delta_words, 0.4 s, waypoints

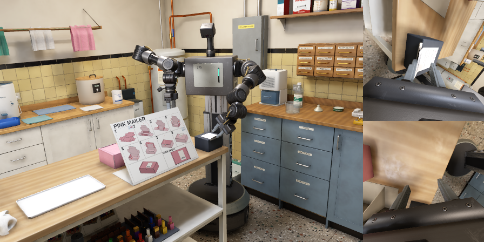R -88 455 1838, -1 100 -3, 34 4 94, 70. L 168 538 1598, -48 71 52, -48 -71 52, 32. Base. Camera 643, -1 28 96, 100 5 0

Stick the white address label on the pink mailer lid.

R tipaway 0 L right 0 ccw 1 close 32 B500500500
